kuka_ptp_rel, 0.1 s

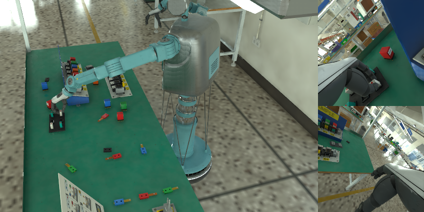R joints 62 74 -36 131 67 -87 49, 441 -320 1076, 0 0 -100, 100 0 0, 96, tips 15 -11 123, 21 104 124, 4 105 125. L joints 85 57 -113 53 67 -34 63, 568 600 830, 0 0 -100, -73 -68 0, 8, tips 15 -35 124, 22 -57 125, 4 -58 125. Torso joints 310. Base. Camera -619 1693 1993, 36 -72 -59, -89 -46 3

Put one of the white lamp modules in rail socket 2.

L: PTP_REL {A1 1.83, A2 1.21, A3 0.24, A4 2.73, A5 -1.04, A6 -2.78, A7 0.77}
L: GRIP(0.0)
